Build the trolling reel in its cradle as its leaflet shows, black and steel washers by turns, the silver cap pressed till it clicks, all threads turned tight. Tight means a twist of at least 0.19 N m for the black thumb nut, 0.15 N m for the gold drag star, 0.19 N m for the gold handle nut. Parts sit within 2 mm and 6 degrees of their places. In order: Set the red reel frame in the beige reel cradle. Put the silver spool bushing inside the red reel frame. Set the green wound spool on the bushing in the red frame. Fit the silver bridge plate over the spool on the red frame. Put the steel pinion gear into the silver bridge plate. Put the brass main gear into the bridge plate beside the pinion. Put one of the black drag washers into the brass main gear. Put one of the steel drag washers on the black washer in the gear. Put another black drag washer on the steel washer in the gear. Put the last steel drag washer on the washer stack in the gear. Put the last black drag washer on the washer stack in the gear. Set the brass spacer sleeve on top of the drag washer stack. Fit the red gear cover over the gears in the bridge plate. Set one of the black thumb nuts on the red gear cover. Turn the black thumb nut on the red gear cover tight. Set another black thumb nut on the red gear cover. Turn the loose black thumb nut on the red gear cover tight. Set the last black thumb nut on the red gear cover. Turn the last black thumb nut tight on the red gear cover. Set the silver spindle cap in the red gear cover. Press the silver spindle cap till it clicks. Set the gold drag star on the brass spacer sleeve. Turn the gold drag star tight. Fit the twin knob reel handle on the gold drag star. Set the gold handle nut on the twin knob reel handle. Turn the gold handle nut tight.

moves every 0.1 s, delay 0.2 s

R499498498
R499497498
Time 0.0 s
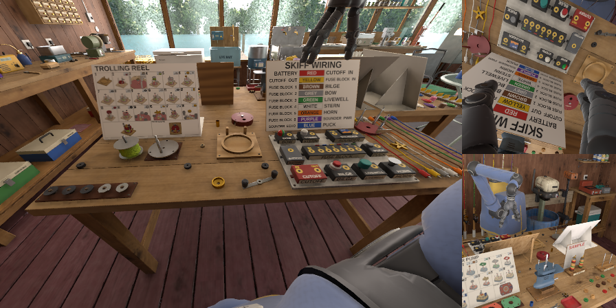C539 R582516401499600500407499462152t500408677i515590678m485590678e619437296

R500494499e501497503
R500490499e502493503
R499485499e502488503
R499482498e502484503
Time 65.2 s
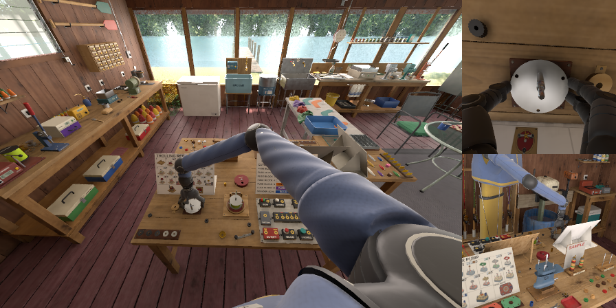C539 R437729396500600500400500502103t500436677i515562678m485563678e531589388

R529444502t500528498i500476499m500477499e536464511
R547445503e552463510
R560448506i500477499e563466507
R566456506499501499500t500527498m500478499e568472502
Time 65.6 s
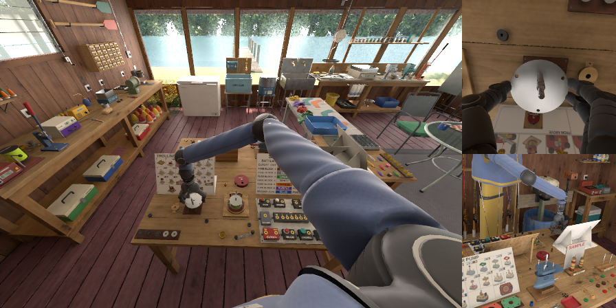C539 R443712396500600501400500502103t500436677i515562678m485563678e540578391

R567472506e565479498
R567487505499501499500e562488494
R567496505499502499500e563495490
R566497506e562496487
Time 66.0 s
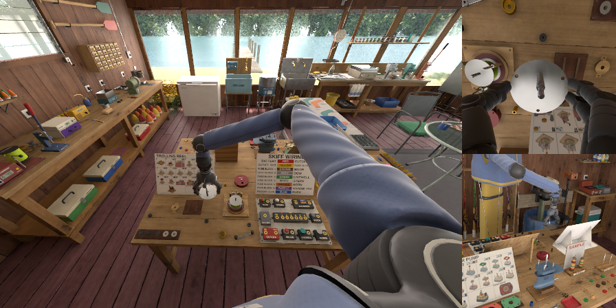C539 R468694399499600501400499503104t500436677i515562678m485562678e567565393

R563500505e555497486
R558502504t500526498i500479499m500479499e551496485
R542506503
R524508502
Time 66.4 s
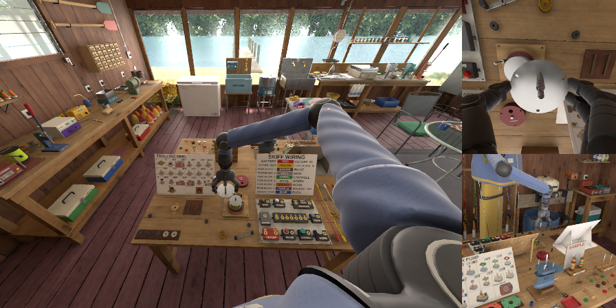C539 R496695402500600500400499505104t500436677i515562678m485562678e593563388

R509510500t500525499i500480500m500481500
R501507499i500481500
R499504498t500524499m500482500
R500502498
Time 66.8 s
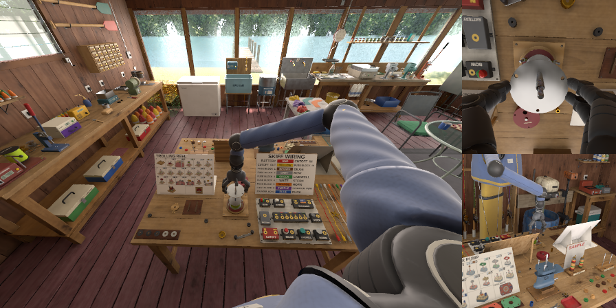C539 R508698404500600500400500505104t500436677i515561678m485562678e602564385

R500501498
R500501498
hold
R499499499
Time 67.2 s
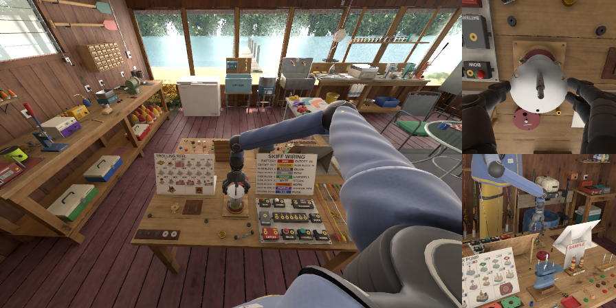C539 R508700404500600500400500505104t500436677i515561678m485562678e602565385

hold
hold
hold
hold
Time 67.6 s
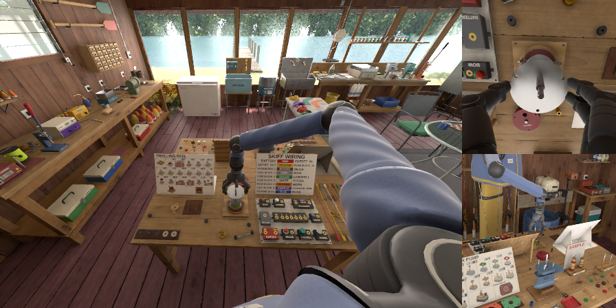C539 R508700404500600500400500505104t500436677i515561678m485562678e602565385

R500499496
R499499494
R499499493500501500500
R499499493
R499500493
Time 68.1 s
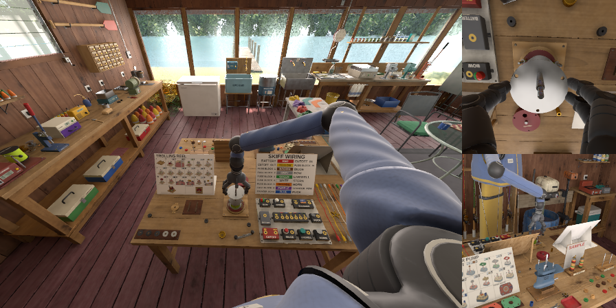C539 R508701403500600500400500505104t500436677i515561678m485562678e602565385

R499499494
R499499494
R499499494
R499500493
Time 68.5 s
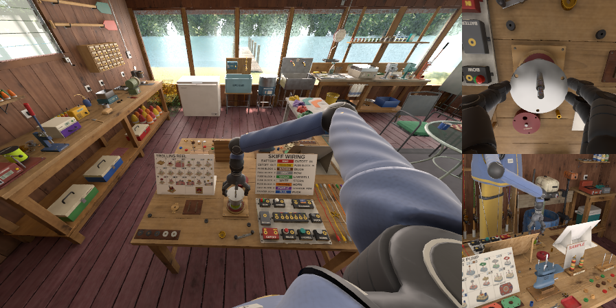C539 R508701401500600500400500505104t500436677i515561678m485562678e602566385

R499499494
R499501495
R499503497499500500500
R499504498
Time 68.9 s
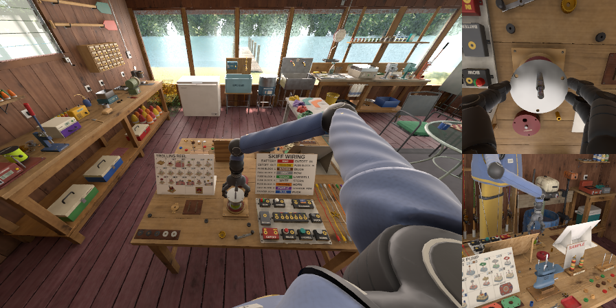C539 R508702399500600500400500505104t500436677i515561678m485562678e602567385

R499504499
R500504499
R500504499e500502500
R500504498e500502500
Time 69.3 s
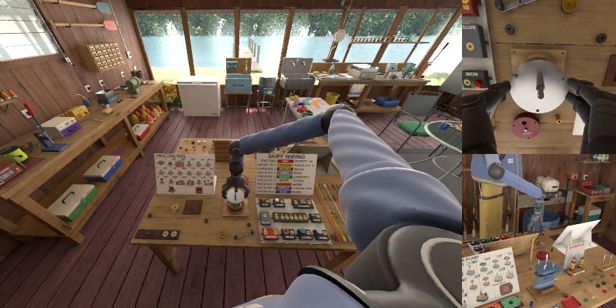C539 R508704398500600499400500505104t500436677i515561678m485562678e602568385

R499504498e500503500
R499504499e499504500
R499504499e499504500
R499504499e502504499
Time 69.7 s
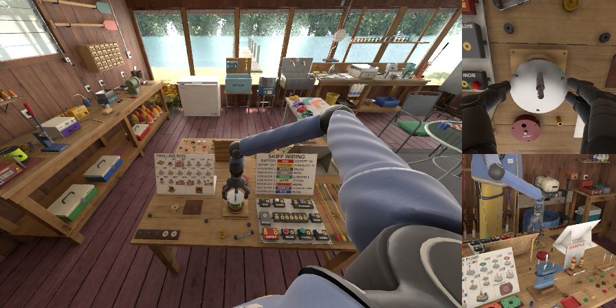C539 R508706398500600499400500505104t500436677i515561678m485562678e601569385

R499503498e502504499
R499503499e499503500
R499504498501500500500
R499504498
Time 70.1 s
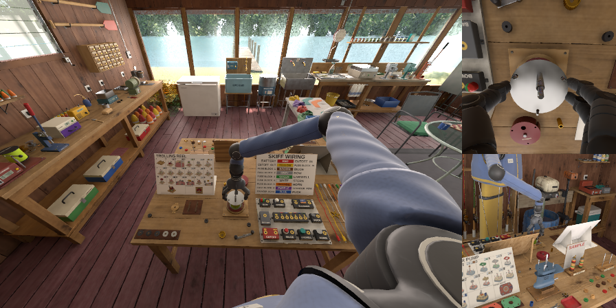C539 R508709398500600499400500506104t500435677i515561678m485562678e601570385

R500504498
R500504499
R499504499
R499504499
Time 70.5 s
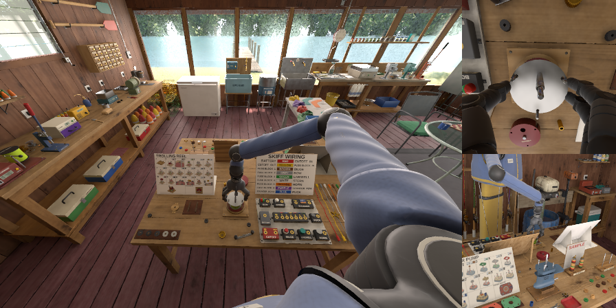C539 R508711398500600499400500505104t500435677i515561678m485562678e600571385

R500504499
R500504499
R499503499
R499501499
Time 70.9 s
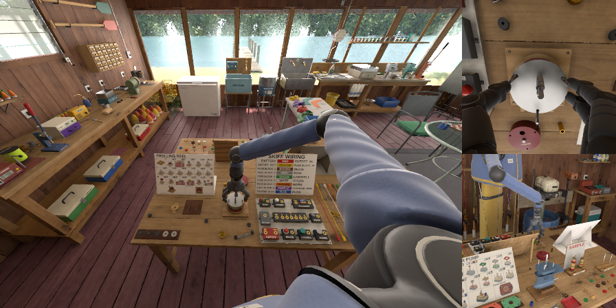C539 R508714398500600499400500505104t500435677i515561678m485562678e600573385

R500498498
hold
hold
R499498499
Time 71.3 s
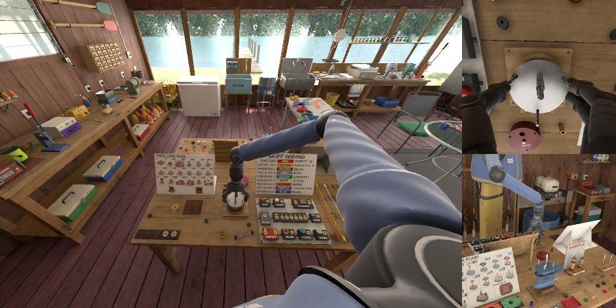C539 R508715398500600500400500505104t500436677i515561678m485562678e600574385

hold
hold
Rt500514500i500489500m500490500
Rt500501500i500499500m500499500
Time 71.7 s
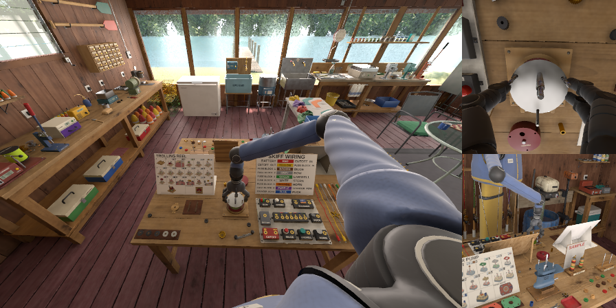C539 R508715398500600500400500506105t500435676i515562678m485562678e600574385

R499497499t500499500i500501500m500501500
Rt500498500i500503500m500502500
R499496499t500497500i500503500m500503500
R500496498t500494500i500507500m500507500
R500492499t500495500i500505500m500506500
R499487499t500498500m500503500
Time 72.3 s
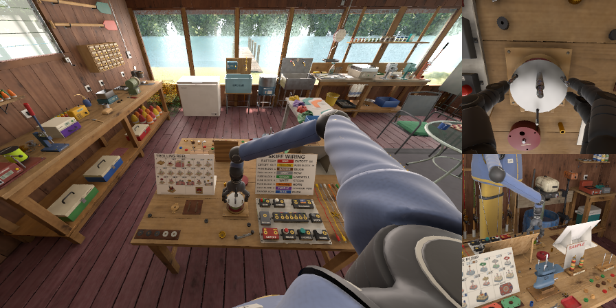C539 R508714398500600500400500506111t500431676i515565678m485565678e600573385

R499481499i500501500
R500478498t500501500
R500476498
R499474499
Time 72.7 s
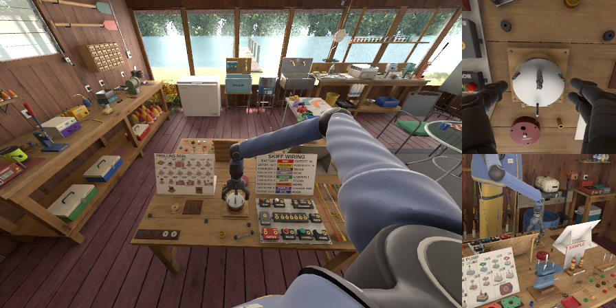C539 R508708398500600500400500506119t500428676i515569678m485570678e601571385

R499471499e504484500
R499471499t500504500i500496500m500496500e503484500
R500476503500499500500t500512500i500488500m500489500e505487499
R502484506499497500500i500488500m500489500
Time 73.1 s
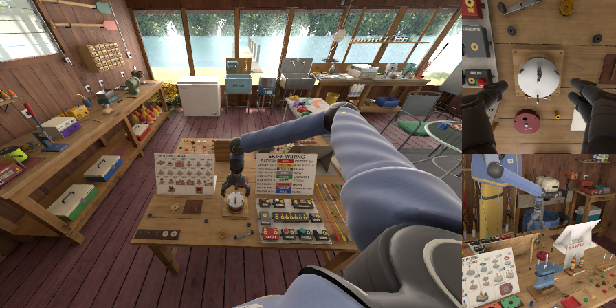C539 R508698398499600500400499506118t500429676i515569678m485570678e604566385

R504489514499494500500t500508500i500488500m500489500
R506491523500490500500t500505500i500488500m500488500
R509492534500486500500t500504500i500488497m500488500
R511490543500483500500t500506500i500488492m500488494
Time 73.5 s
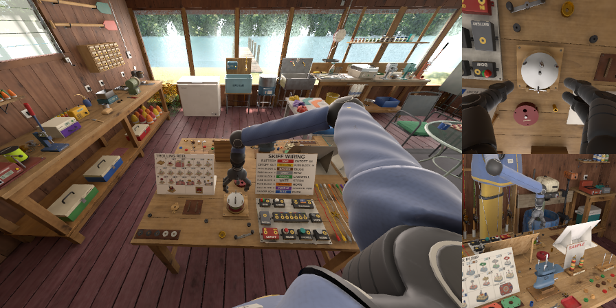C539 R509691403499600499400499499093t500441676i515555678m485557678e605561385

R513490549501481500500t500508500i500487485m500488488e495488503
R513490551501480499500t500510497i500488485m500487483
R512491553501480499500t500512490i500489491m500489488
R511492553501481500500t500512486i500490497m500490494
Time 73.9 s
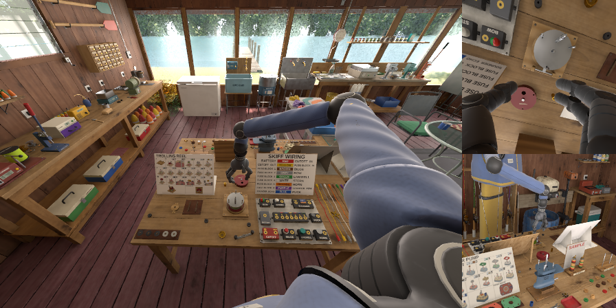C539 R514689421499600499403499474067t500449676i515537666m485539669e605557385

R511495552500482500500t500512486i500494499m500491498
R511497549500484500500t500509491i500494499m500494499e477497508
R510499543500488500500t500507496i500495500m500495500
R513499537t500505499m500496500
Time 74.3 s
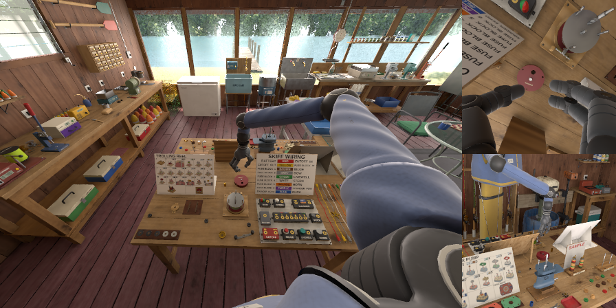C539 R518686444499600497414498449039t500465661i515527660m485527660e599554387

R517501532500501500500t500505500
R522501533500506500500t500504501
R528503536500511499500t500503500
R532505539500515499500t500506498i500496498m500497498
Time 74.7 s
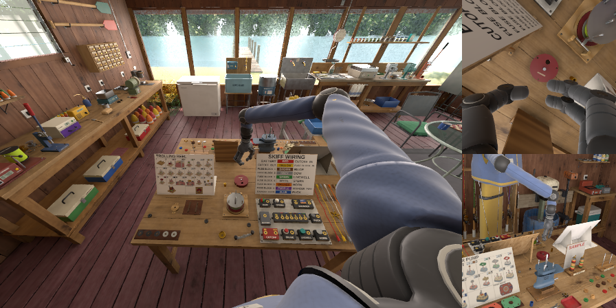C539 R525687460499600496417496444028t500472658i515522660m485522660e592554389

R533507539500515499500t500501500i500499500m500499500e475517507
R532508537500513499500t500504498i500496498m500496498
R528511532501510499500t500501501i500501501m500501501
R527514527501509499500
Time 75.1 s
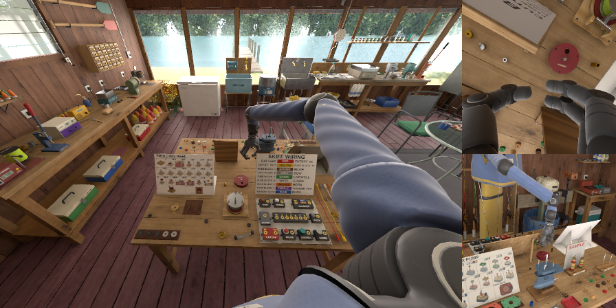C539 R537690477498600494408496461022t500476658i515520660m485521659e586559390

R524518520501508498500
R521520515501507498500
R519522508501507499500i500501500
R518523503501507499500
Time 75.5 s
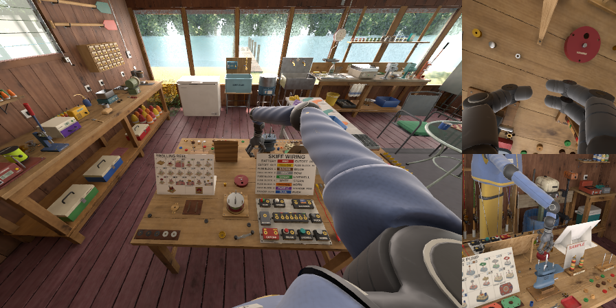C539 R548697488498600494404497474021t500477658i515521660m485521660e575568392

R518524496501508499500
R518525490501510499500
R521526483501512499500
R521528478501512499500
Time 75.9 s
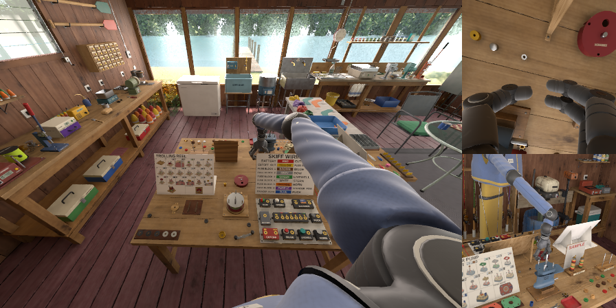C539 R556707490498600494401498484022t500477658i515521660m485521660e568579391

R520526477501511499500
R516522480500509500500
R511515484500506500500
R506509489500503500500
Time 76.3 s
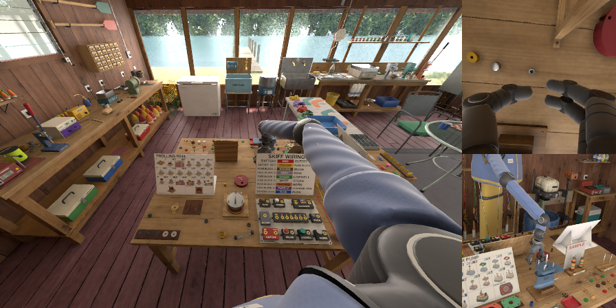C539 R564719483499600495400499501022t500477658i515521660m485521660e580584388

R502503494
R501500496500501500500
R500498497
hold
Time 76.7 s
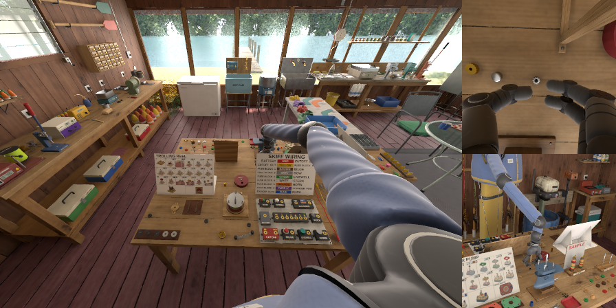C539 R567723480499600495400499505022t500477658i515521660m485521660e586587386

hold
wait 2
R500497497
R500497496
hold
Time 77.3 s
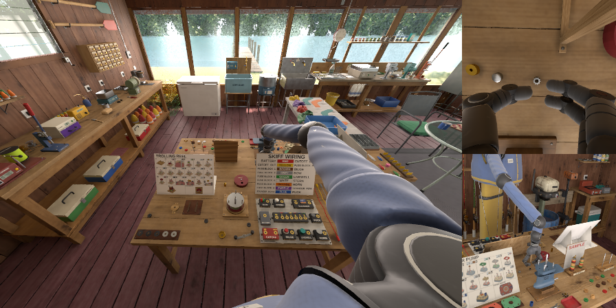C539 R567723480499600495400499506022t500477658i515521660m485521660e586587386

hold
hold
R501505498
R502512499
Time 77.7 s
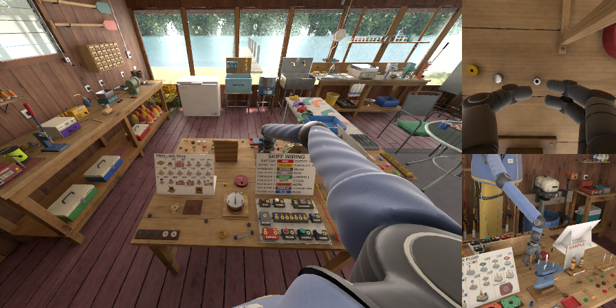C539 R567723480499600495400499506022t500477658i515521660m485521660e587586386

R502518499
R502518499e470523501
R501516497
R500510497t500504500i500496500m500496500
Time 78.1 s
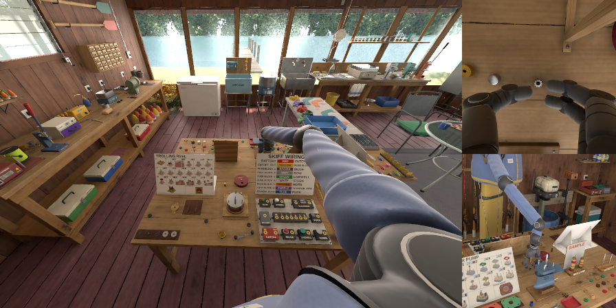C539 R568729480498600495400499506022t500477658i515521660m485521660e582591386

R500504497t500505500i500495500m500495500
R501500497i500495500m500495500
R500499497t500503500i500495500m500495500
Rt500503500i500495500m500495500
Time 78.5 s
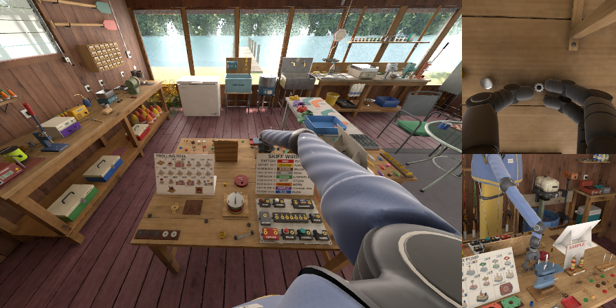C539 R568734480499600495400499506014t500481658i515518660m485518660e578595386

Rt500503500i500495500m500495500
Rt500499500i500500499m500495500
R500498496i500500499m500495500
Rt500501499i500499499m500501500
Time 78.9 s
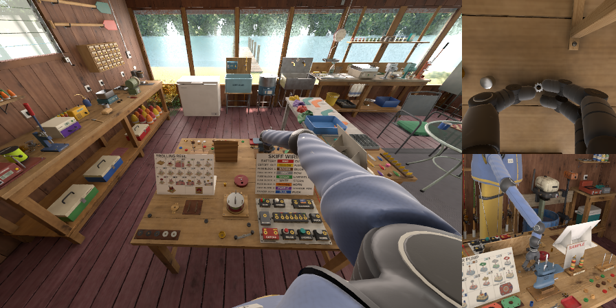C539 R568734481499600495400499506007t500483659i515514661m485512660e578595386

Rt500503499i500497499m500500499
Rt500504499i500496499m500500499
hold
hold
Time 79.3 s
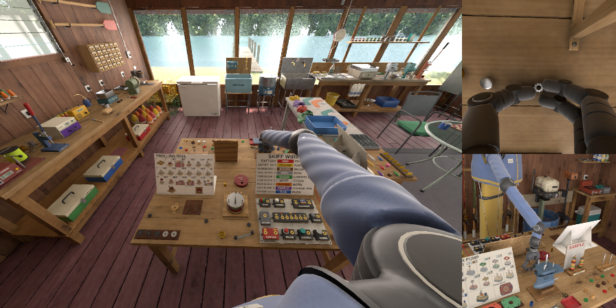C539 R568734480499600495400499506006t500483659i515514660m485510659e578595386

R499491497m500499500
R498484497t500503498
R496481500500498500500i500495498
R490483503500495500500
R478485509499492500500
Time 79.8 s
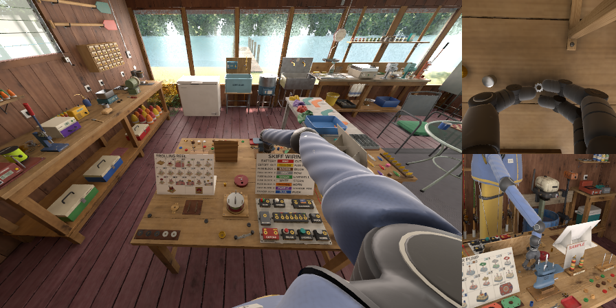C539 R568731480499600495400499506005t500484659i515514661m485509659e580592386

R470486514499490500500
R465486514500491500500
R466486509501495500500
R468486501501500500500
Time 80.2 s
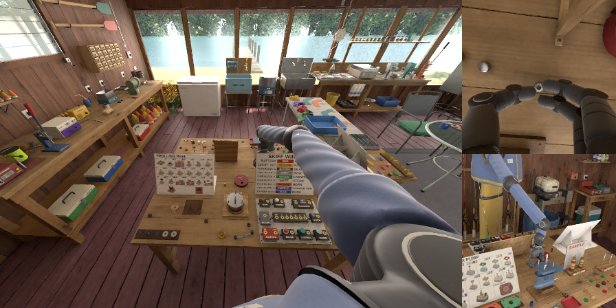C539 R560726485499600494400498495005t500484659i515514661m485509659e567592388

R468487493500503499500
R468488484500506499500
R465488477500507499500
R469486471500507500500
